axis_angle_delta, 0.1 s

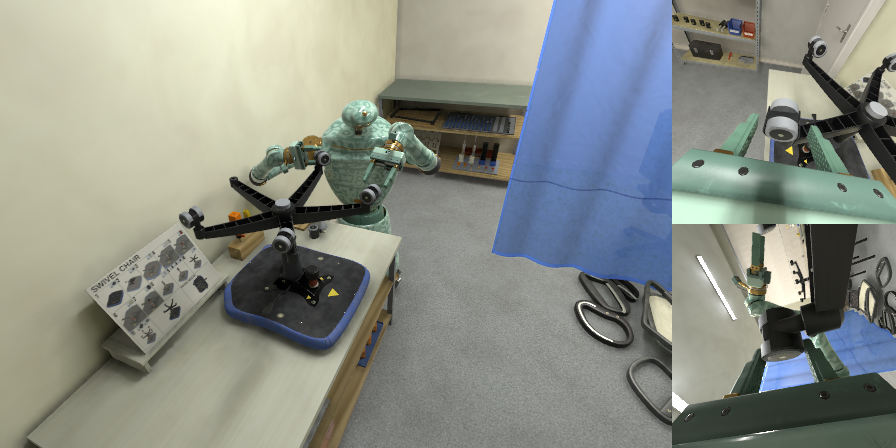R 504 -119 1127, 17 98 11, -8 12 -99, 52. L 775 129 1160, 79 -36 -50, -41 -91 0, 68. Base. Camera 1868 200 1745, -81 -16 -57, -16 99 -5

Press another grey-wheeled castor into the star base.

right position: 0.2 0.0 -0.3; rotation: -0.36 0.93 0.00 0.7; gripper: 6.7
left position: 0.2 -0.1 0.0; rotation: 0.65 0.76 -0.06 0.1
base: 0.0 0.0 0.0
